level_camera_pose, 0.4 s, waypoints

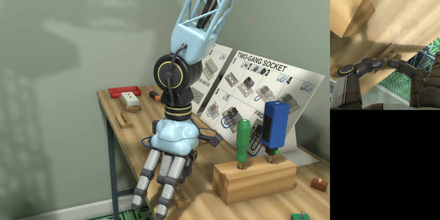R 29 422 623, 0 100 1, -51 1 -86, 9, tips 0 -17 158, 30 125 157, 0 15 161, -30 125 157. Camera 459, 0 35 94, 100 0 0
R507605406500600501449501414009t500500500i500500500m500500500r500500500

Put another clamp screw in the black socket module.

R507608405500600500449500414009i500500501
